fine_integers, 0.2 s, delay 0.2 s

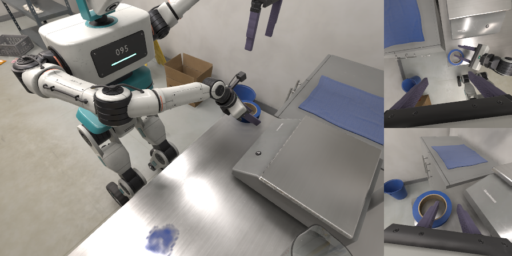R 540 266 23, 35 62 -70, 86 -50 -1, 56. L 459 348 281, 0 0 -100, 0 -100 0, 128. Camera 760 -344 611, -45 51 -74, 75 66 0
54002,26611,2306,-22439,-12886,-9324,5643,45896,34806,28096,31402,10,-1,12800

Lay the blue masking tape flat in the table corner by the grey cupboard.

53031,24850,7126,-22444,-12871,-9311,9643,45895,34806,28103,31403,10,1,12800
